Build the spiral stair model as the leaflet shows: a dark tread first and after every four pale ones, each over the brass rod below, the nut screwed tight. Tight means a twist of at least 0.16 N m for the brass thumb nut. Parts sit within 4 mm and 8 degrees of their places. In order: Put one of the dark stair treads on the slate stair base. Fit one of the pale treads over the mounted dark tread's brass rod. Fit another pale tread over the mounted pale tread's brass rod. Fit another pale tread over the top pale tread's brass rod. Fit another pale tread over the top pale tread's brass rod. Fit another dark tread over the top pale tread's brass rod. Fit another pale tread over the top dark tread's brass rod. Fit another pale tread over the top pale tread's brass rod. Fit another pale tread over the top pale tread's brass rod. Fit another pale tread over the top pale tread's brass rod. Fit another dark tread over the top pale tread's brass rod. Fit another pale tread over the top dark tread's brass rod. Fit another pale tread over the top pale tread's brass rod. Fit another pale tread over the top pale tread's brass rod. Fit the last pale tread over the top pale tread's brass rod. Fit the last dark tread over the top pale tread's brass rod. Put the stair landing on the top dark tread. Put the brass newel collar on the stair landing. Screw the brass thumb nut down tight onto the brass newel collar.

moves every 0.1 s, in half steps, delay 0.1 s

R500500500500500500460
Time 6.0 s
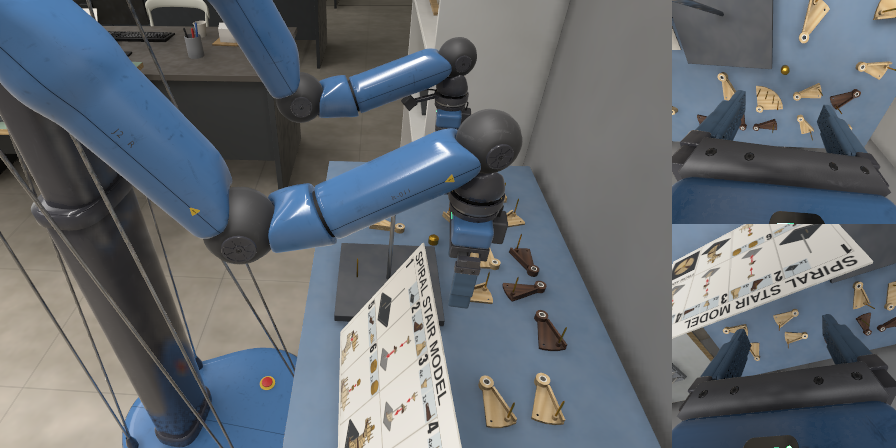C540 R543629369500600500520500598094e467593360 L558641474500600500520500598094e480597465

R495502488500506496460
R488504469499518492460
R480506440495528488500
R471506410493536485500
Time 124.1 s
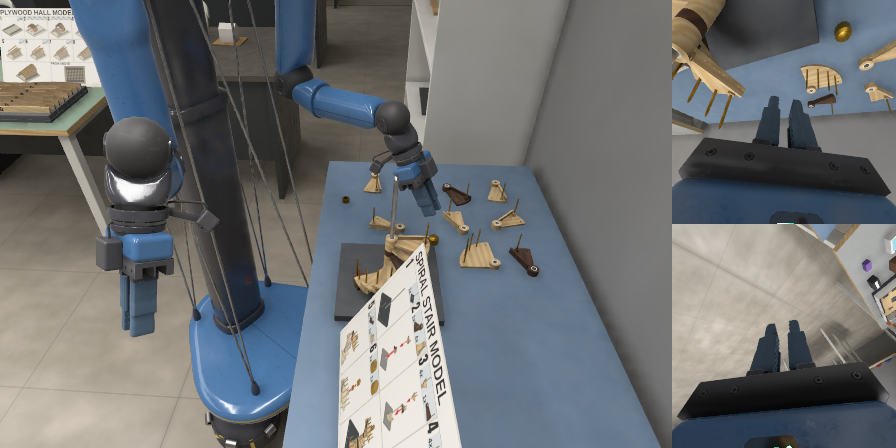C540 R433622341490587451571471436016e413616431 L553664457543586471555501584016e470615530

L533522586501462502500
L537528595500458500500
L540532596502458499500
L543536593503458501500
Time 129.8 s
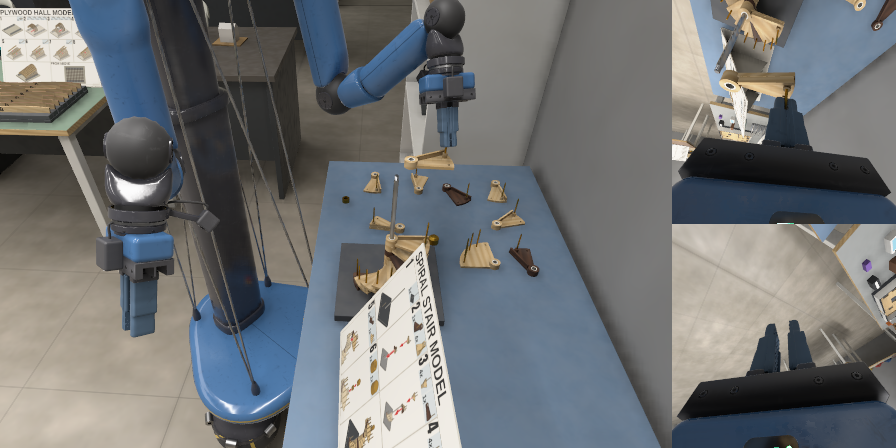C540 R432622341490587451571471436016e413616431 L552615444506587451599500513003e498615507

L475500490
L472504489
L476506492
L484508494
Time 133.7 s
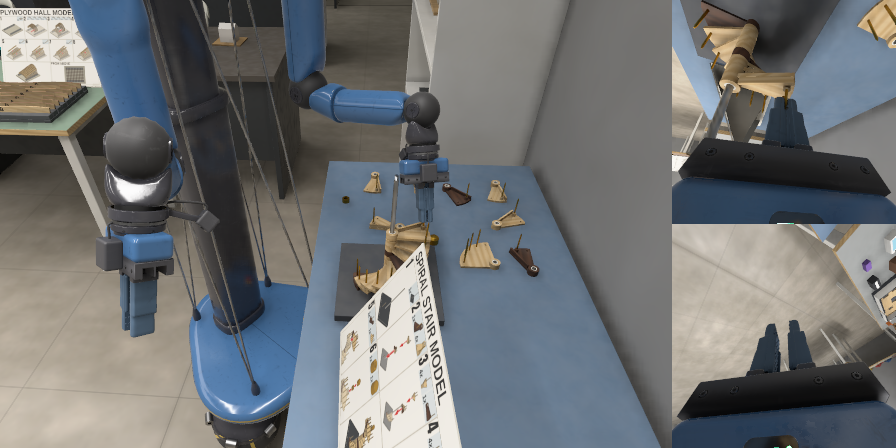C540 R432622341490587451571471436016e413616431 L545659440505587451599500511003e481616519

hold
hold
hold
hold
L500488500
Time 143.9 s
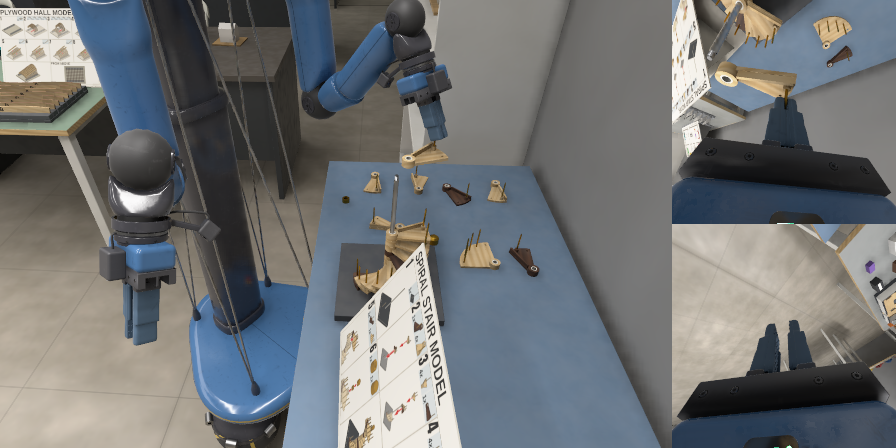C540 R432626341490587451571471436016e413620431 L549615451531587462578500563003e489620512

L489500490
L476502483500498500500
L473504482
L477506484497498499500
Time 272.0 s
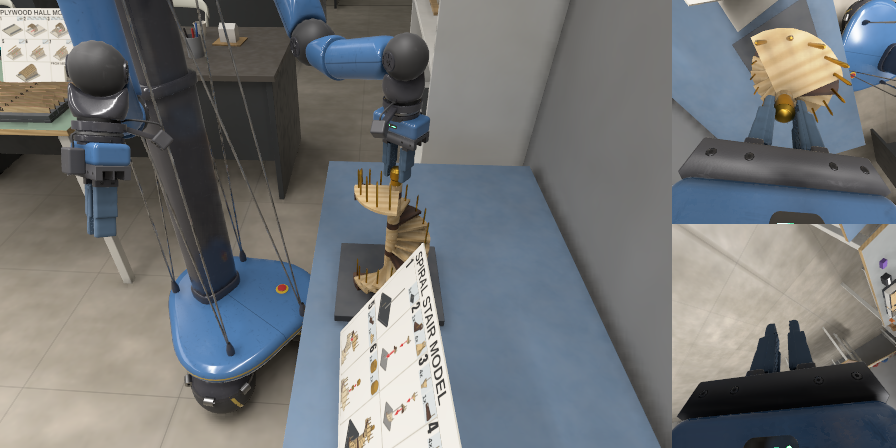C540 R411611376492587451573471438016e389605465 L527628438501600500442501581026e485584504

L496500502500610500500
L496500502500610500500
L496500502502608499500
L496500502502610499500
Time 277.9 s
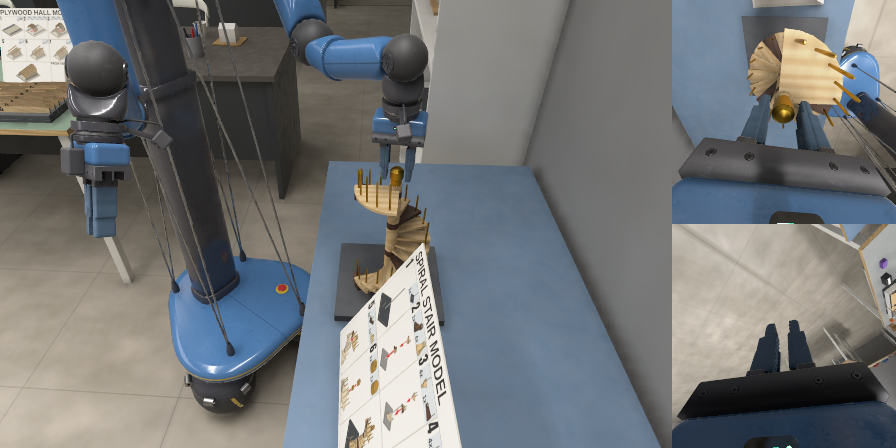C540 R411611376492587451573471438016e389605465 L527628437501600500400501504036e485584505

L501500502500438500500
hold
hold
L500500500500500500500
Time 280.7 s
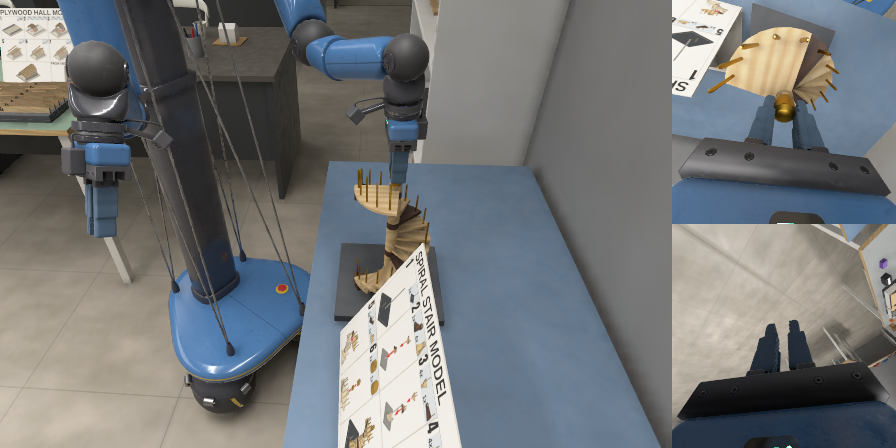C540 R411611376492587451573472438016e389605465 L527628437501600499521500598026e485584505

L496500502502610499500
L496500502502610499500
L496500502502610499500
L496500502502610499500
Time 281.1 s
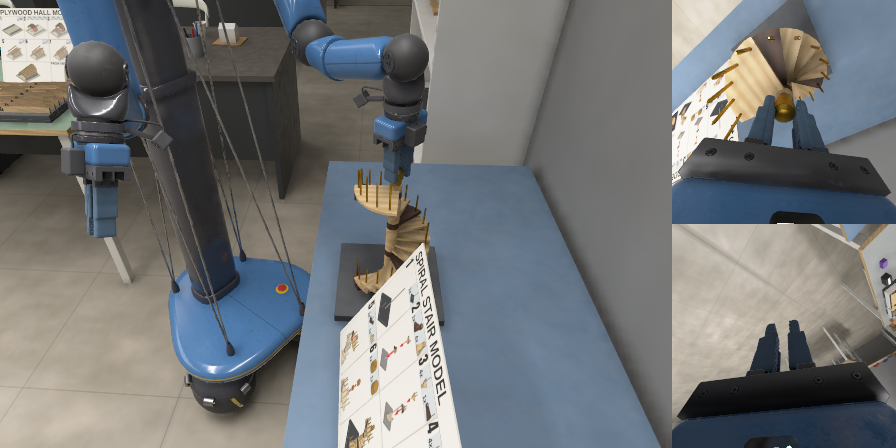C540 R411611376492587451573472438016e389605465 L527628437501600499587500550026e485584505

L496500502502610499500
L496500502502610499500
L497500503502610499500
L499500503501610497500
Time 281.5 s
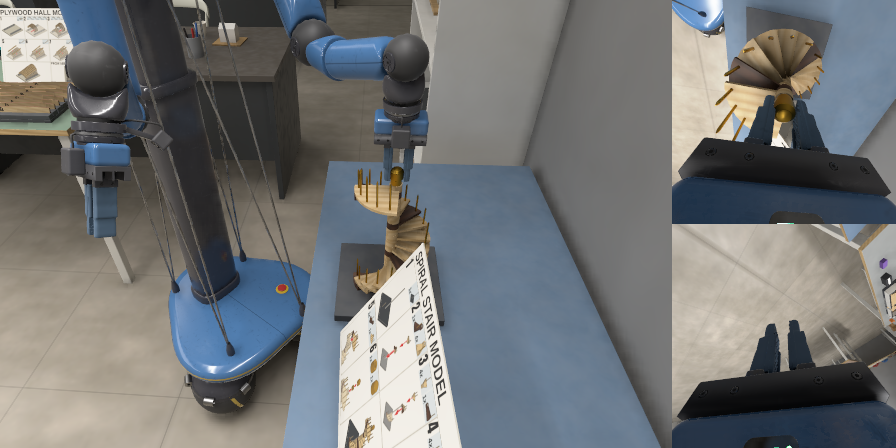C540 R411611376492587451573472438016e389605465 L527628437500600499591500459026e485584505

L499500503501608497500
L498500501501608497500
L498500501502608499500
L498500501500610500500
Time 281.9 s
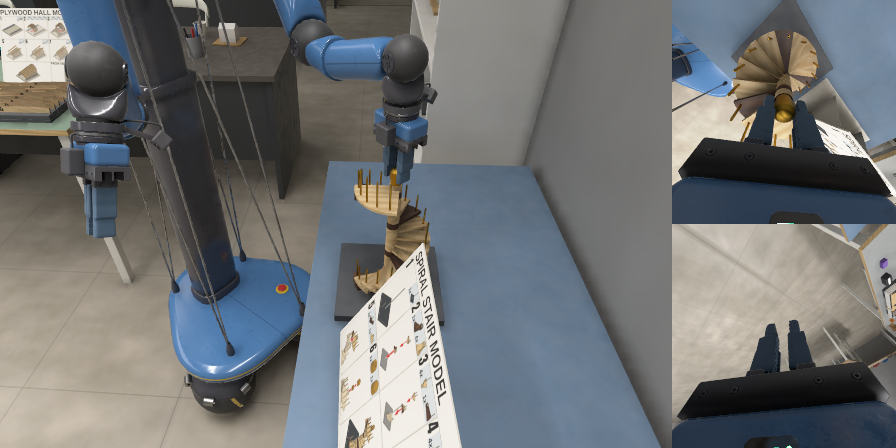C540 R411611376492587451573471438016e389605465 L527628437501600500541499409026e485584504

L498500501500610500500
L498500501502608499500
L498500501500608500500
L498500501500600500500
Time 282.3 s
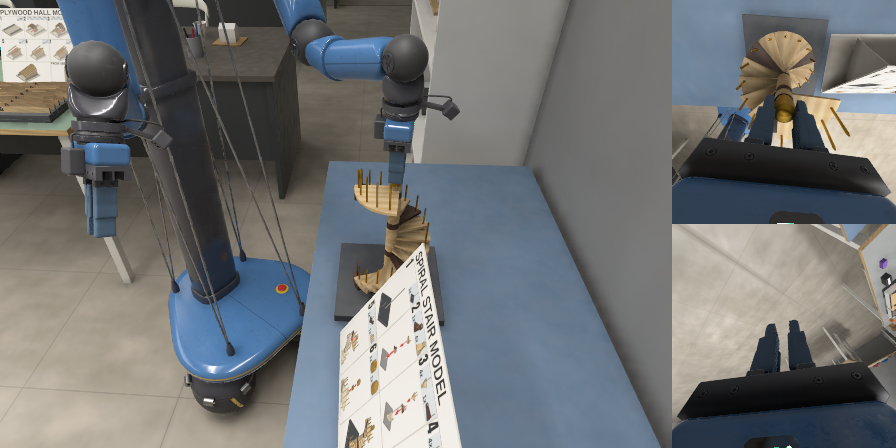C540 R411611376492587451573471438016e389605465 L527628438500600500460500409026e485584505

L498500501502562499500
L498500501500522500500
hold
hold
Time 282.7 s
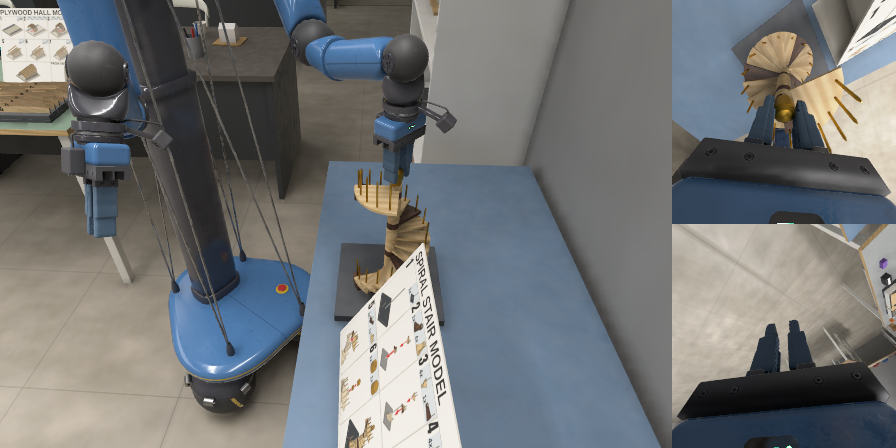C540 R411611376492587451573471438016e389605465 L527628438500600499428500431026e485584505

L498500501500500500510
hold
hold
hold
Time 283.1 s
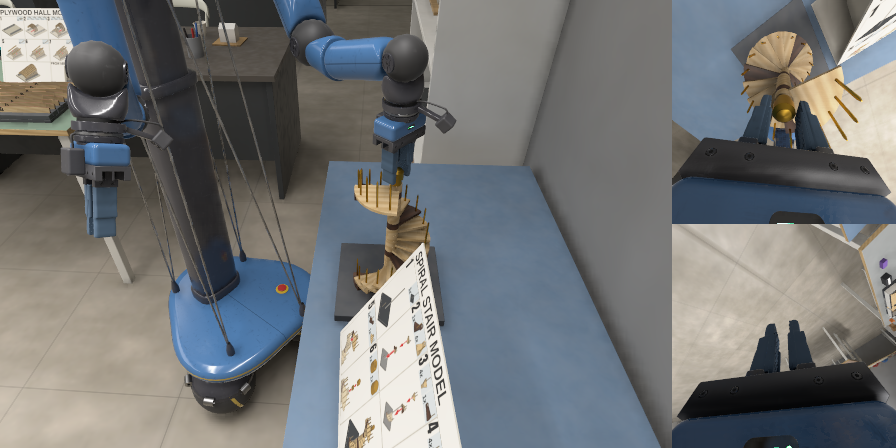C540 R411611376492587451573471438016e389605465 L527628438500600500428500431036e485584505

L502498499500490500500
L502498499500452500500
L500500500500412500500
L500500500500396500500
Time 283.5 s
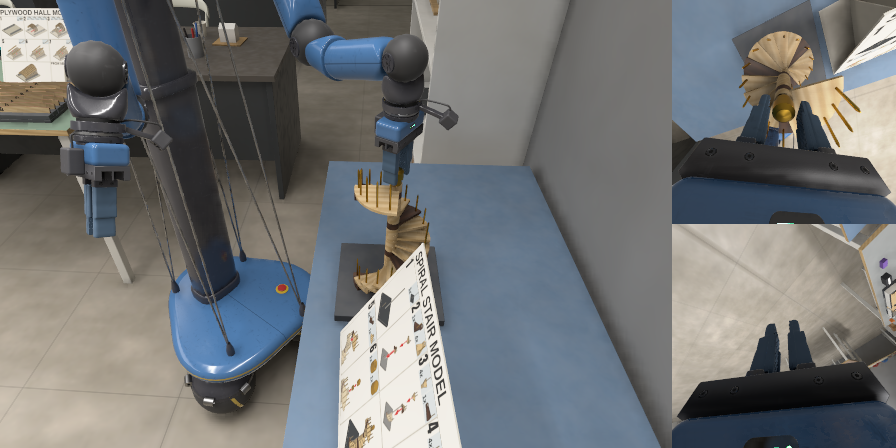C540 R411611376492587451573471438016e389605465 L527628437500600500457500410036e485584505

L500498500500392500500
L500498500500392500500
L498500501498392501500
L500500500498392501500
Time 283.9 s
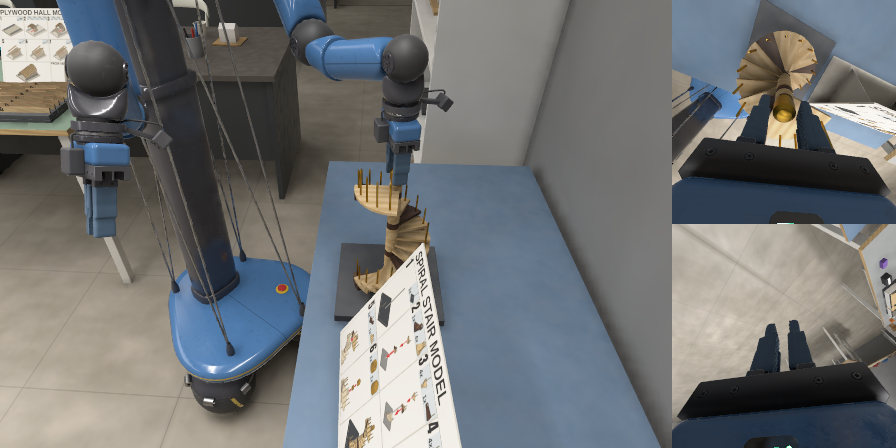C540 R411611376492587451573471438016e389605465 L527628437500600499537499407036e485584505

L500500500500392500500
L500498500500390500500
L500500500500390500500
L500500500500392500500
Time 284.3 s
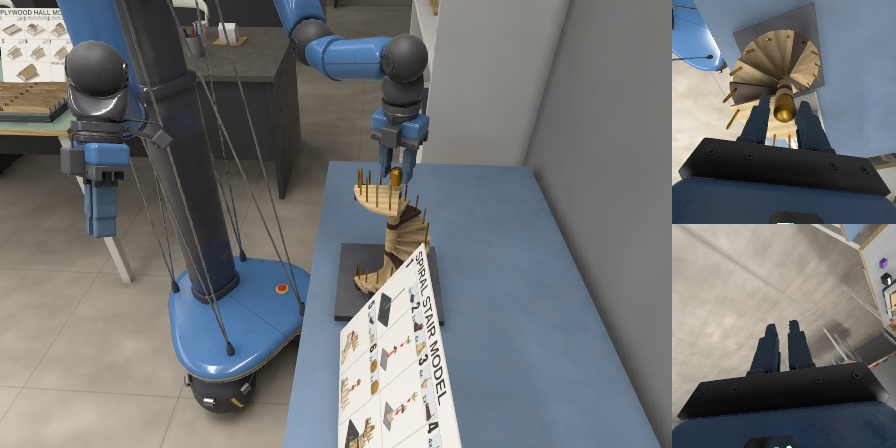C540 R411611376492587451573471438016e389605465 L527628437501600500594499466036e485584505

L500498500498392501500
L498498501498392501500
L499500503500392500500
L501500502500392500500
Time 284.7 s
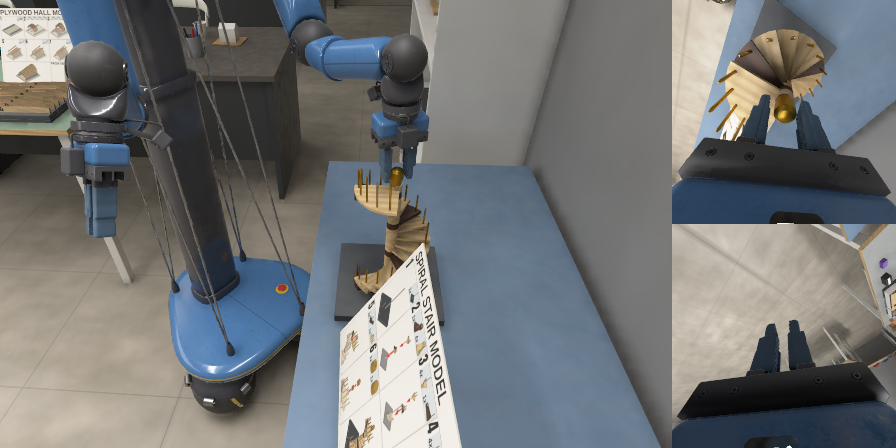C540 R411611376492587451573471438016e389605465 L527628438501600500588499547036e485584505

L500500500498392501500
L500500500498392501500
L500500500498390501500
L500498500500392500500
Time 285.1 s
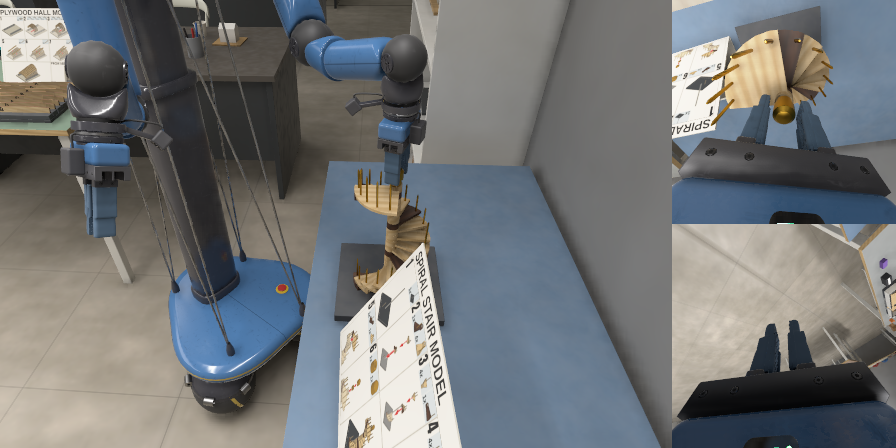C540 R411611376492587451573471438016e389605465 L527628437501600499524500597036e485584505

L500498500500392500500
L500500500498392501500
L498500501498392501500
L498500501498392501500
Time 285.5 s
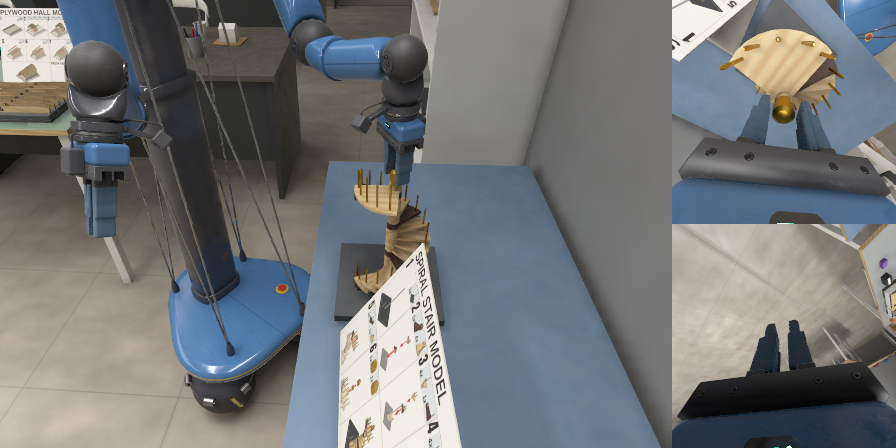C540 R411611376492587451573471438016e389605465 L527628437501600500445501583036e485584505

L500500500498392501500
L500500500500392500500
L500498500500392500500
L500498500498392501500
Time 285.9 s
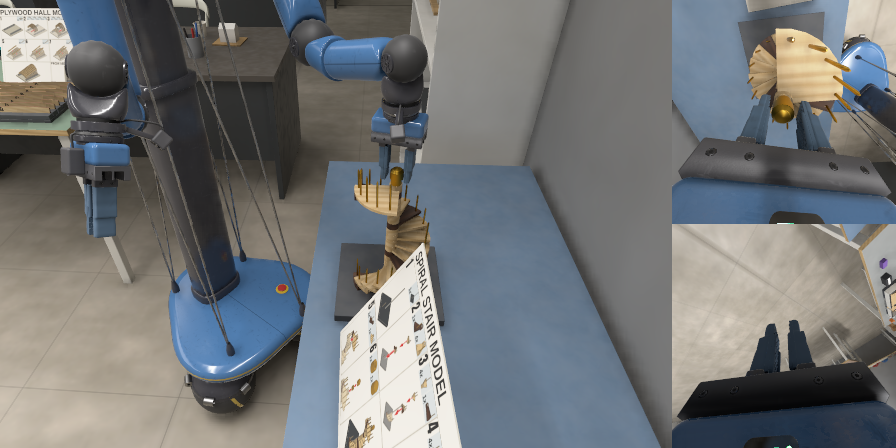C540 R411611376492587451573471438016e389605465 L527628437501600500401501515036e485584505

L501500502498400501500
L501500502500438500500
L500500500500478500500
hold
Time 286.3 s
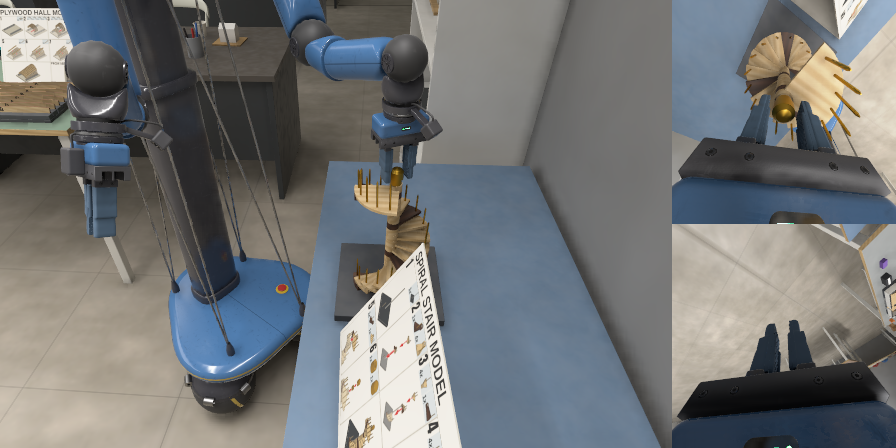C540 R411611376492587451573471438016e389605465 L527628438501600500406500466036e485584505

hold
L500498500500502500464
hold
L498498501500500500500
L498500501
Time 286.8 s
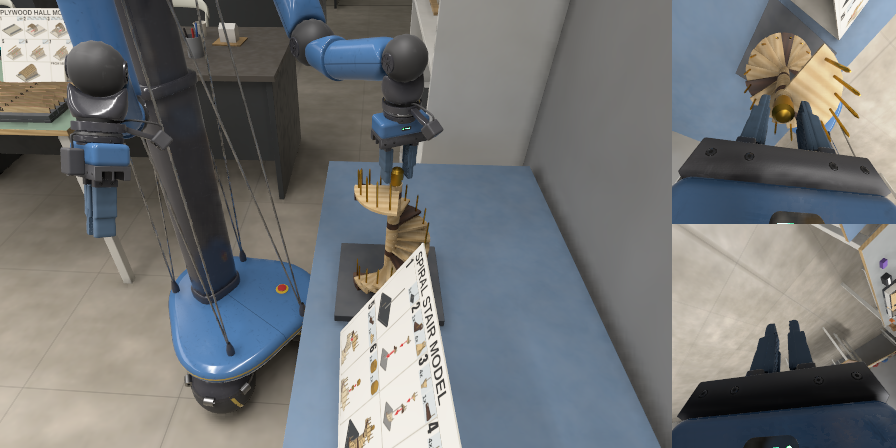C540 R411611376492587451573471438016e389605465 L527628437501600500406500467029e485584505

hold
L498500501
L498500501500508500500
L498500501500546500500
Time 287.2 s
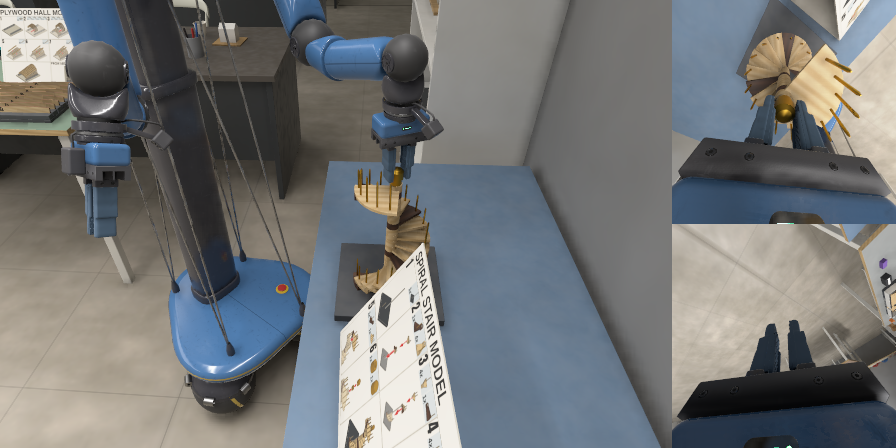C540 R411611376492587451573471438016e389605465 L527628437501600499405501468026e485584505

L498500501500588500500
L498500501502606499500
L498500501502608499500
L498500501502608499500
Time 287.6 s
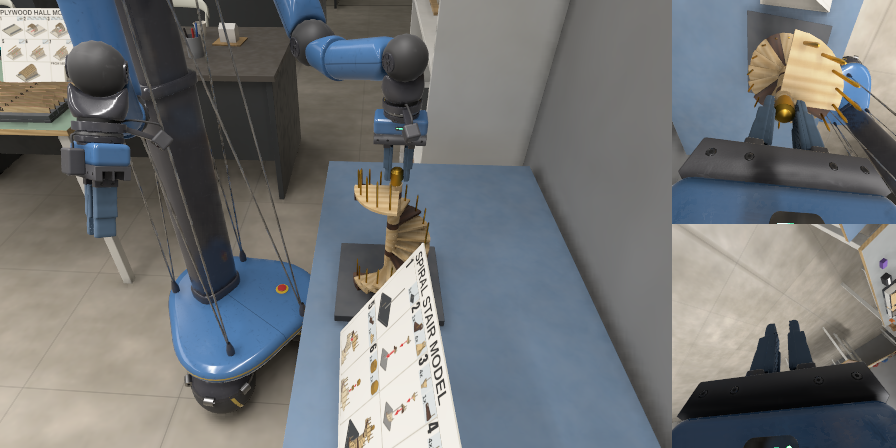C540 R411611376492587451573471438016e389605465 L527628437501600500405501532026e485584505

L498500501500608500500
L498500501500608500500
L498500501502608499500
L498500501502610499500
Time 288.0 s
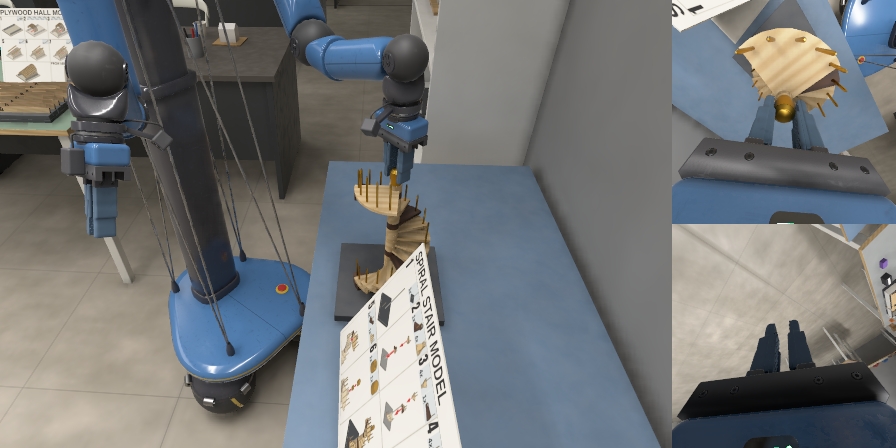C540 R411611376492587451573471438016e389605465 L527628437501600499460501592026e485584505

L498500501502608499500
L496500502502608499500
L496500502502608499500
L496500502502608499500
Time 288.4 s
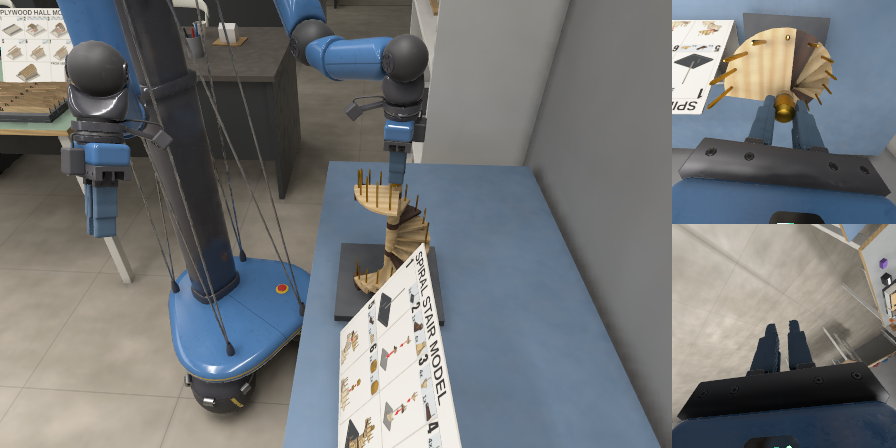C540 R411611376492587451573472438016e389605465 L527628437501600499541500591026e485584505

L498500501502608499500
L498500501502608499500
L498500501502610499500
L498500501501610497500
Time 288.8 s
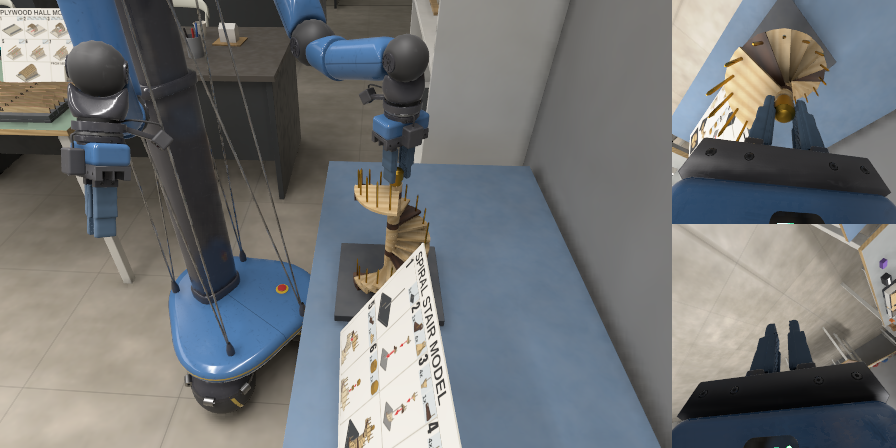C540 R411611376492587451573471438016e389605465 L527628437500600499595500531026e485584505

L498500501501608497500
L498500501501608497500
L498500501501610497500
L498500501501608497500
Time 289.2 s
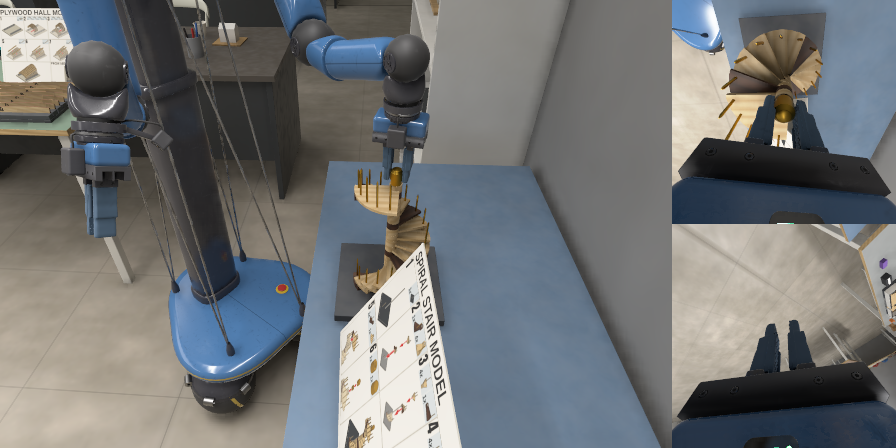C540 R411611376492587451573471438016e389605465 L527628437500600499587500450026e486584505

L498500501501608497500
L498500501499610498500
L498500501499608498500
L498500501499608498500
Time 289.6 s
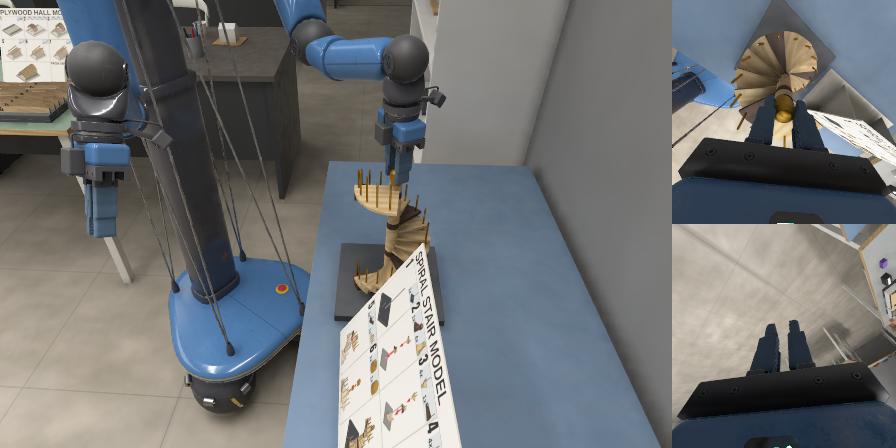C540 R411611376492587451573472438016e389605465 L527628437500600500521500402026e485584505

L498500501500610500500
L498500501500608500500
L498500501500600500500
L498500501500562500500
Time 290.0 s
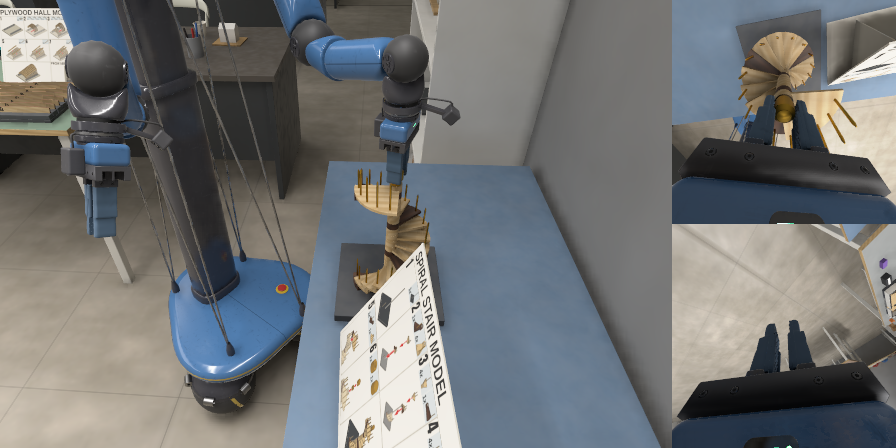C540 R411611376492587451573471438016e389605465 L527628437501600499442500418026e485584505

L498500501500522500500
hold
hold
L498500501500498500510
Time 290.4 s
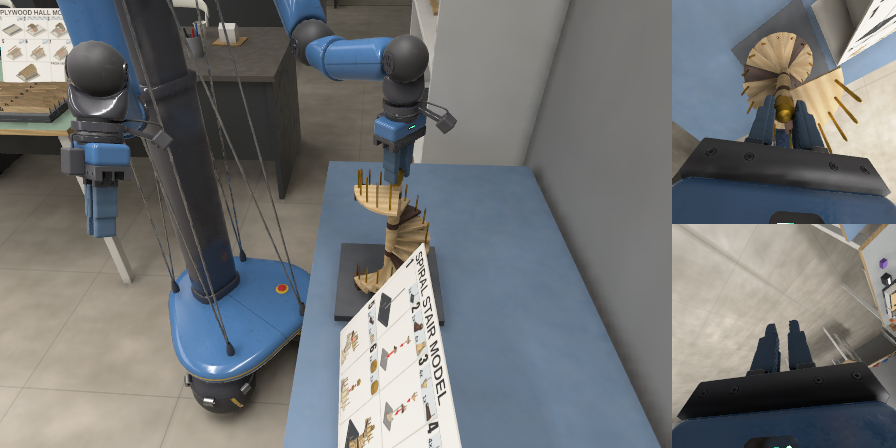C540 R411611376492587451573471438016e389605465 L527628437500600499428500431026e485584505

hold
hold
hold
hold
hold
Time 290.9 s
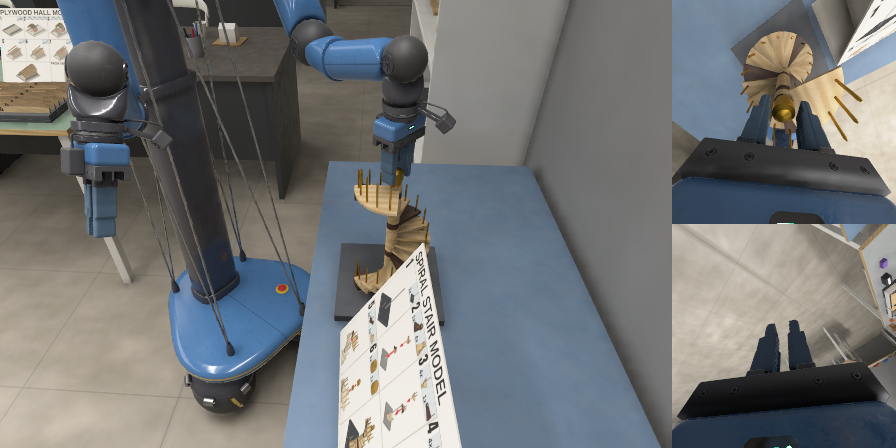C540 R410611376492587451573471438016e389605465 L527628438500600499428500430036e485584505

L500500500500494500500
L500500500500458500500
L500500500500420500500
L500498500500406500500
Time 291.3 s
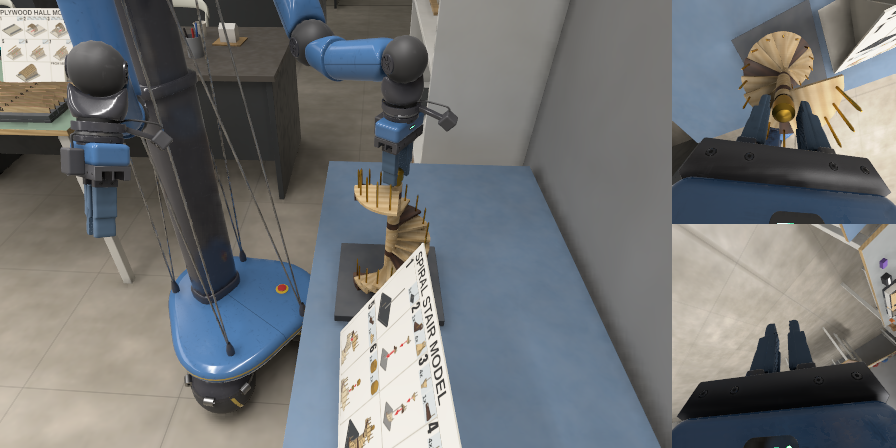C540 R411611376492587451573471438016e389605465 L527629438500600500454500411036e485584505

L500498500500404500500
L500500500500404500500
L500500500500402500500
L500498500498402501500
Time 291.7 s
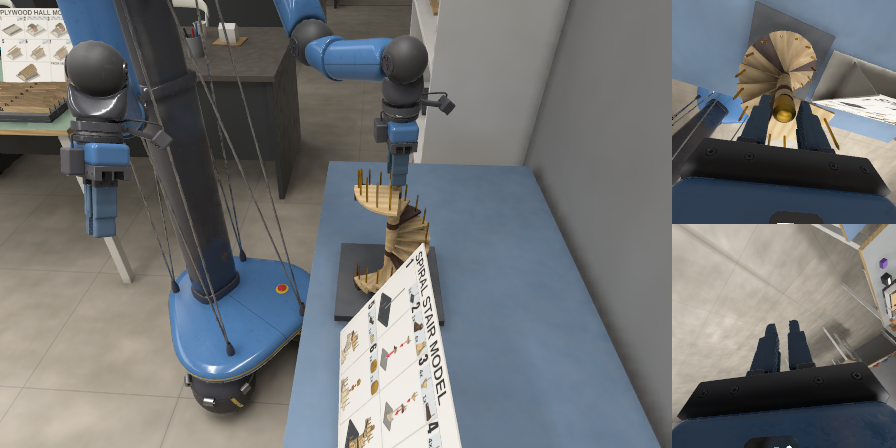C540 R411611376492587451573471438016e389605465 L527629437501600500526500404036e485584504

L500498500498404501500
L501500502500404500500
L498500501500404500500
L498500501500402500500
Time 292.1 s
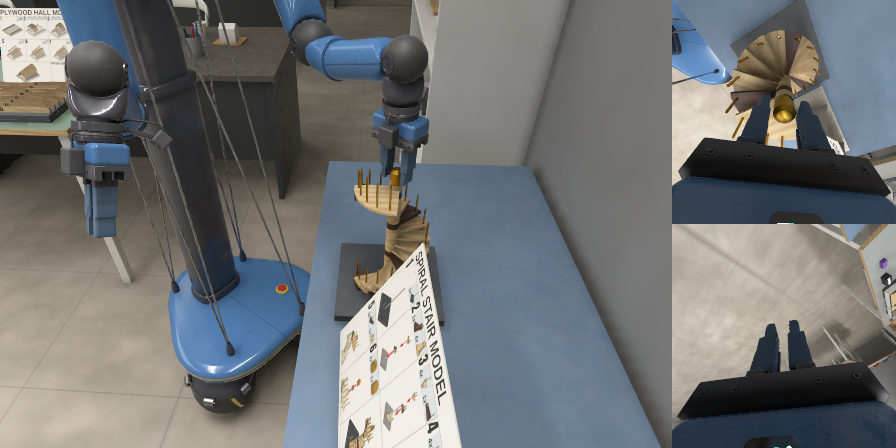C540 R411611376492587451573471438016e389605465 L527628437501600500585499447036e485584505

L500500500500402500500
L500500500498404501500
L500498500498404501500
L501500502500402500500
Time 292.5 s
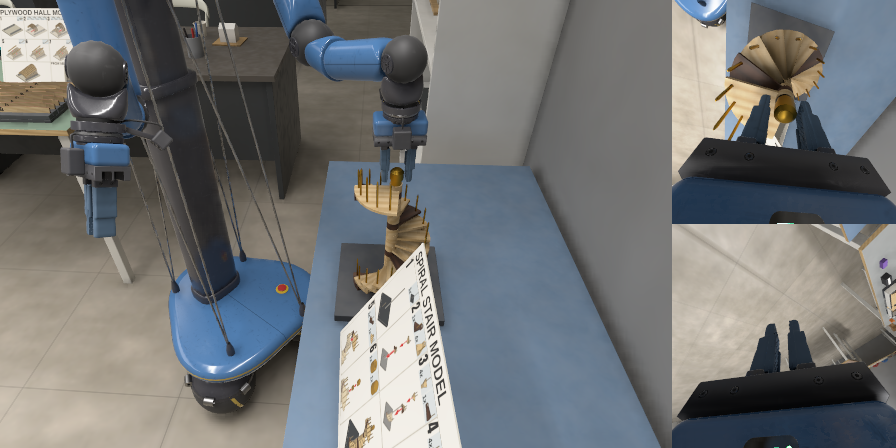C540 R411611376492587451573471438016e389605465 L527628437501600499598499519036e485584505

L500500500500402500500
L500500500498402501500
L500498500498410501500
L498498501500446500500
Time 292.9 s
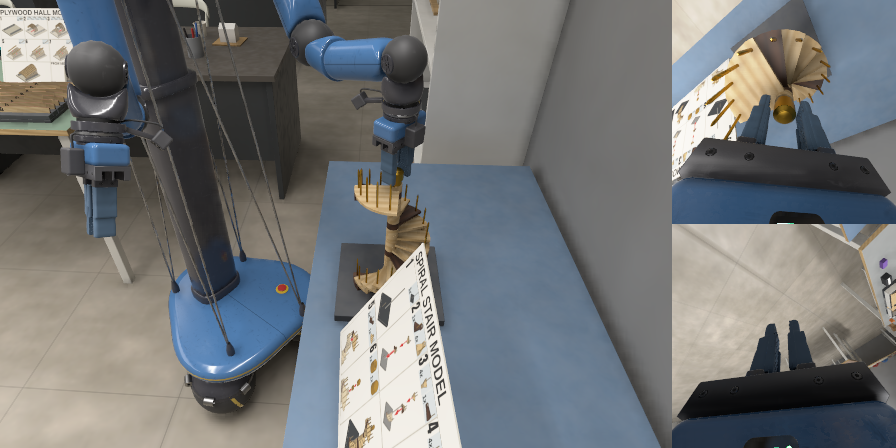C540 R411611376492587451573471438016e389605465 L527629437501600499560500580036e485584505

L500500500500482500500
L500500500
hold
L500498500500500500464
hold
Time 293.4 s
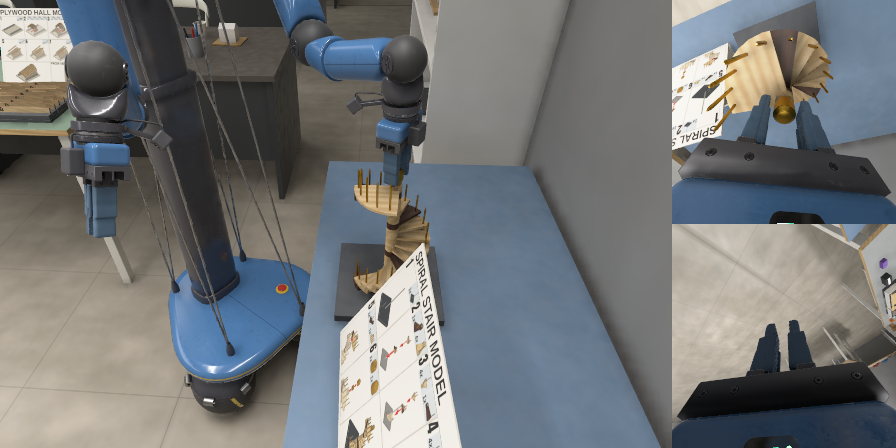C540 R411611376492587451573471438016e389605465 L527628437501600500553500585036e485584505

hold
hold
L498500501
hold
L498500501500508500500
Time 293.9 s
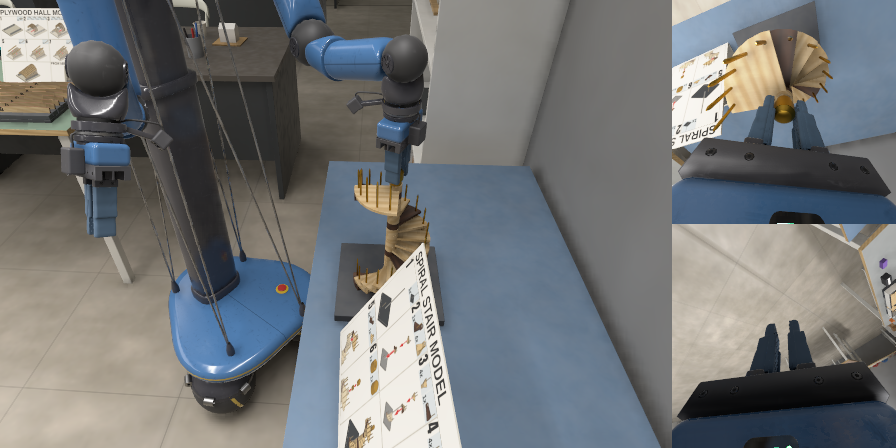C540 R411611376492587451573471438016e389605465 L527628438501600500553500585026e485584505

L498500501500542500500
L498500501500578500500
L498500501500594500500
L498500501502598499500
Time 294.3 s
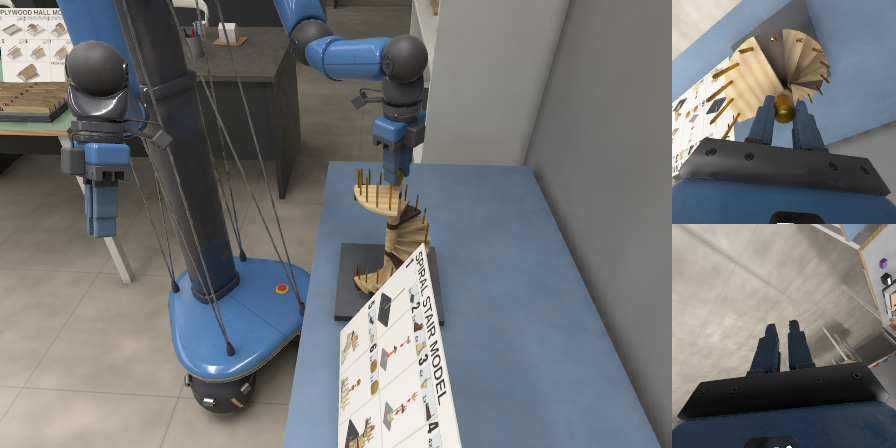C540 R411611376492587451573471438016e389605465 L527628438501600499582500557026e485584505

L498500501502598499500
L497500499502592499500
L497500499502570499500
L497500499500546500500
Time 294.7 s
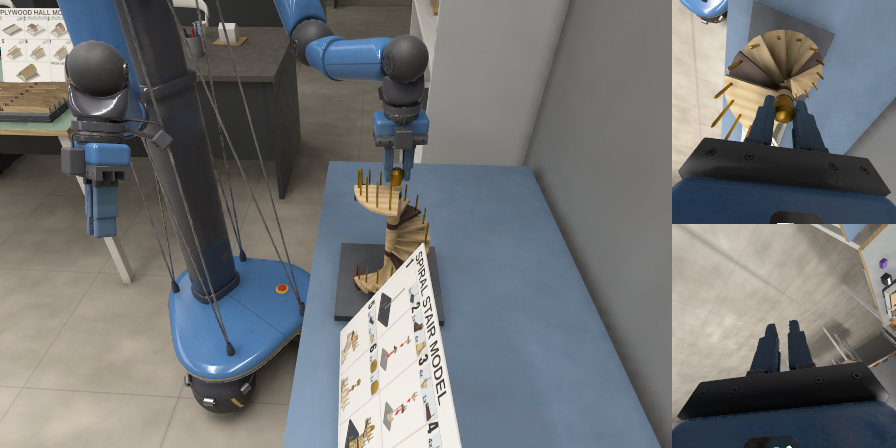C540 R411611376492587451573471438016e389605465 L527628438500600500599499490026e485584505

L497500499500534500500
L497500499500532500500
L497500499500532500500
L497500499500532500500
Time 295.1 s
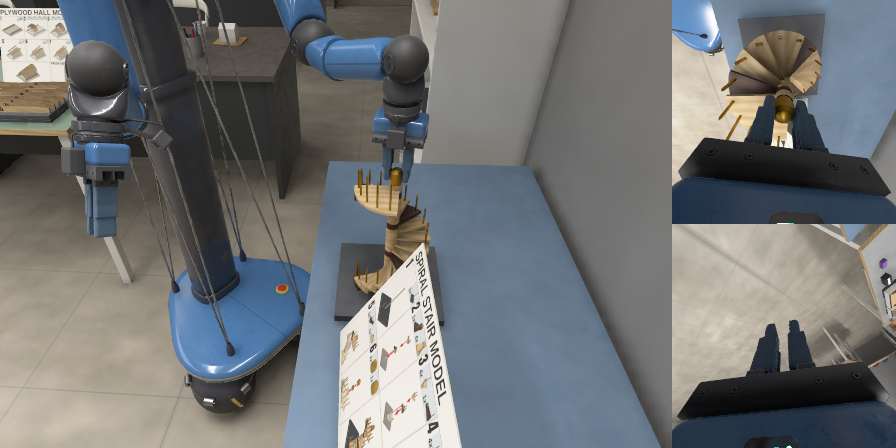C540 R411611376492587451573471438016e389605465 L527628438500600500593499463026e485584505

L497500499500532500500
L497500499500532500500
L497500499500532500500
L497500499500534500500
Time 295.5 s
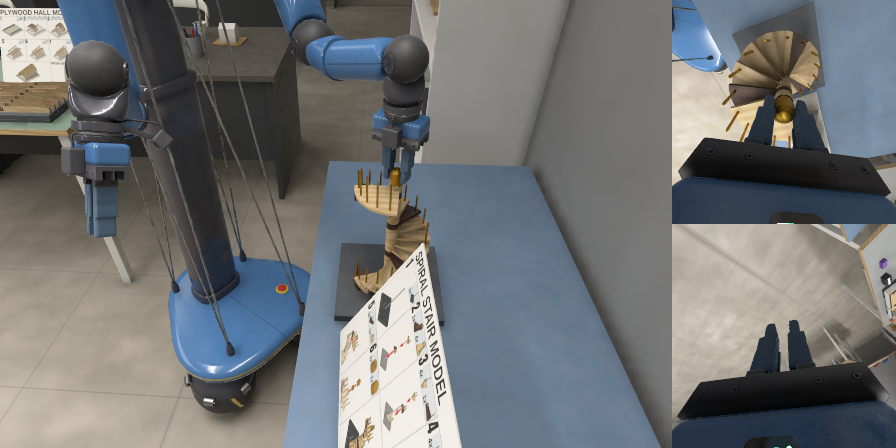C540 R411611376492587451573471438016e389605465 L527628438500600499581499441026e485584505

L497500499500532500500
L497500499500532500500
L497500499499534498500
L496500500499534498500
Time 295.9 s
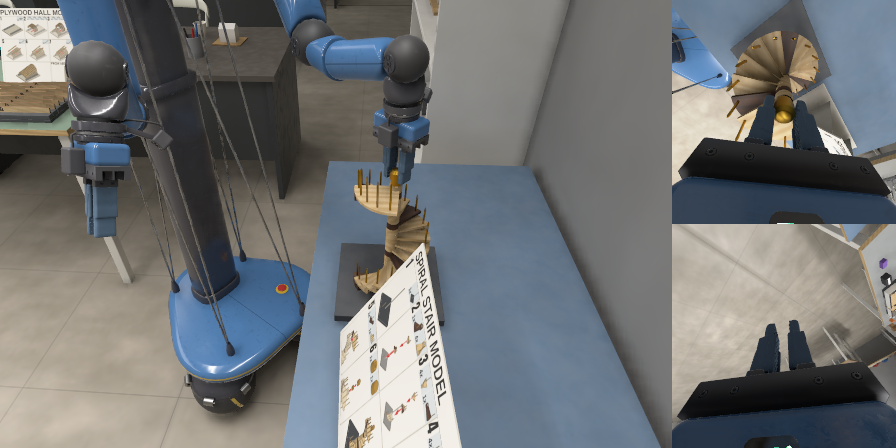C540 R411611376492587451573471438016e389605465 L527628437500600499564499423026e485584505

L498500501500532500500
L500498500500496500500
hold
hold
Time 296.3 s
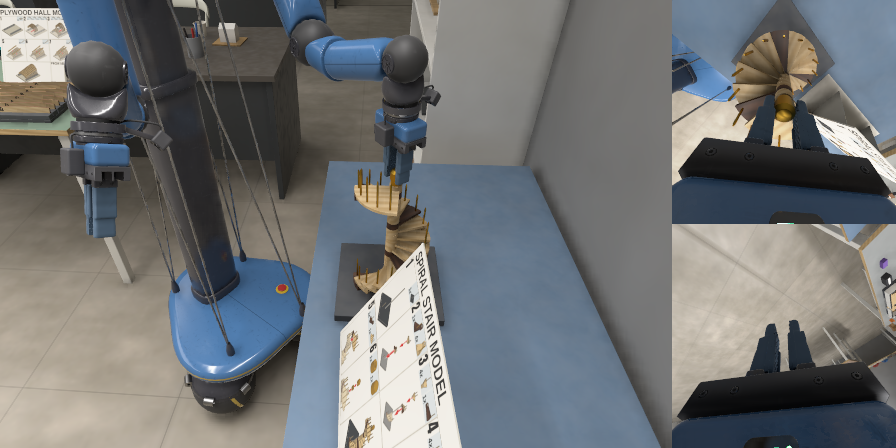C540 R410611376492587451573471438016e389605465 L527628437501600499557499418026e485584505

hold
hold
L501498502500520500500
L501498502500542500500
L500498500499552498500
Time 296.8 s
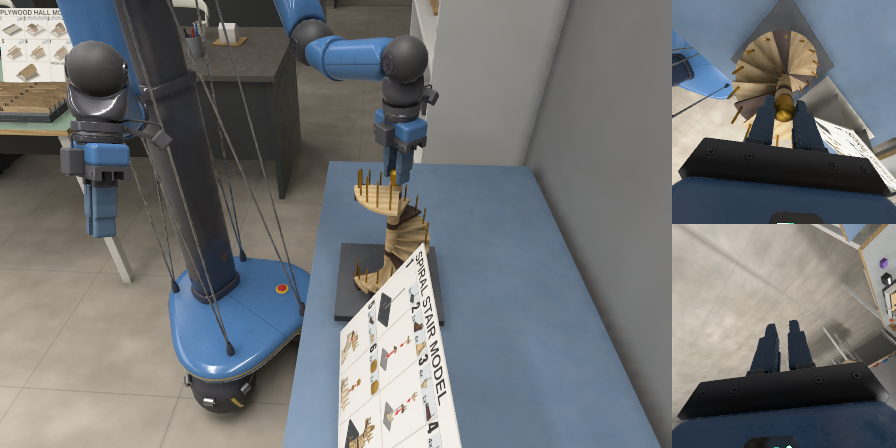C540 R410611376492587451573471438016e389605465 L527628437500600499548499412026e485584505

L500498500499554498500
L500498500500554500500
L500498500500554500500
L500500500499554498500
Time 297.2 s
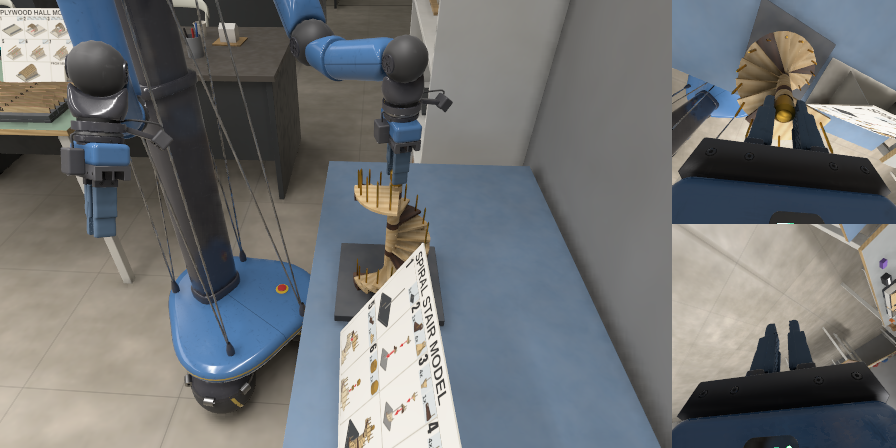C540 R411611376492587451573471438016e389605465 L527628437500600499511499401026e485584505

L500500500499550498500
L498500501500532500500
hold
hold
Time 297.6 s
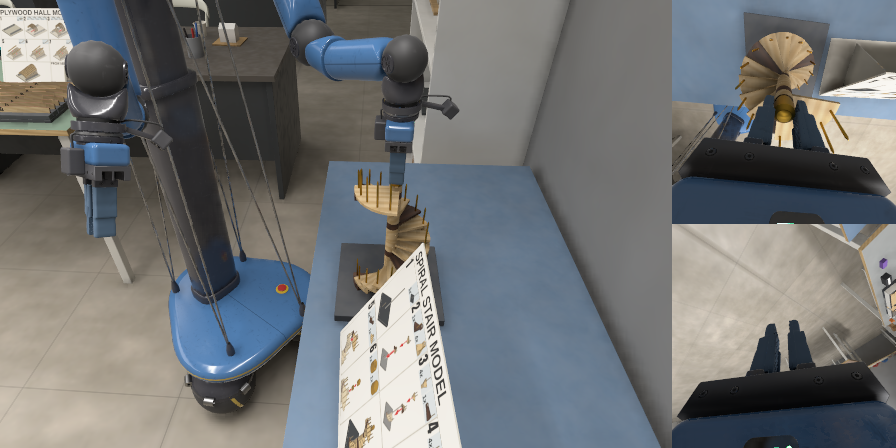C540 R411611376492587451573471438016e389605465 L527628437501600499483499402026e485584505

L500500500500502500518
hold
hold
hold
hold
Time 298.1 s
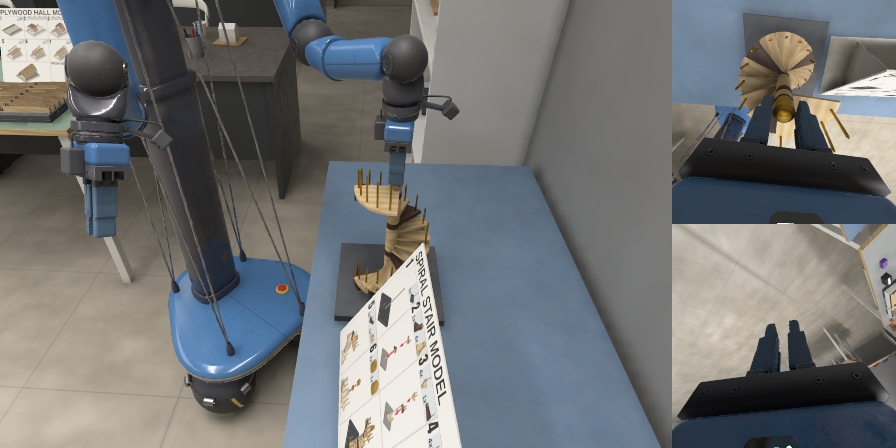C540 R411611376492587451573471438016e389605465 L527628437501600499482499402044e485584505

hold
L498496501
L498478501
L503458503500498500500
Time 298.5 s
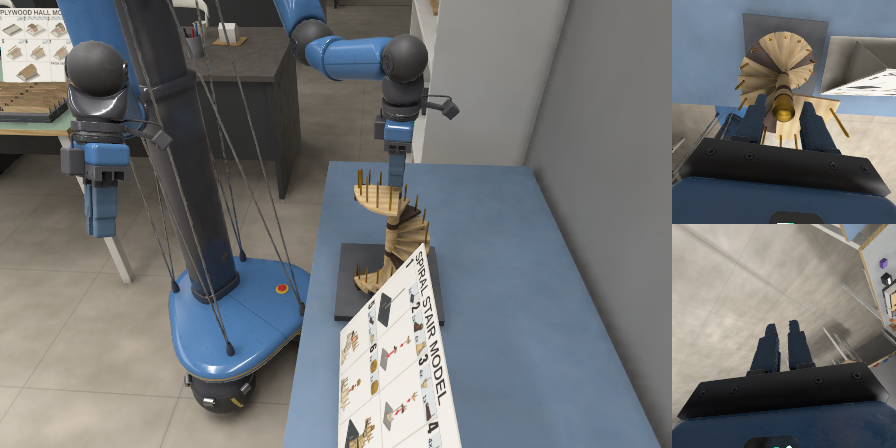C540 R411611376492587451573471438016e389605465 L527627437501600499482499402044e485584505

L521454519496482500500
L539462539491464500500
L555478559488456499500
L560490572486454498500
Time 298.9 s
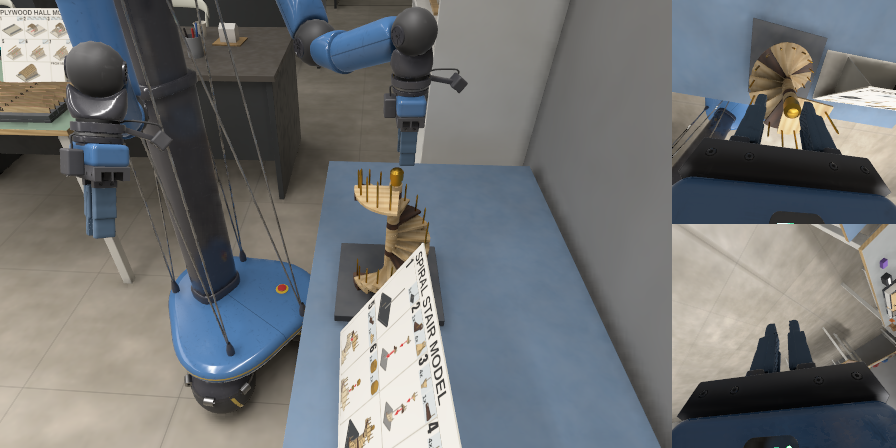C540 R410611376492587451573471438016e389605465 L535618445503600493504493400044e488586510

L555500581488452497500
L544506585488450497500
L531512589490448498500
L515518589493446499500
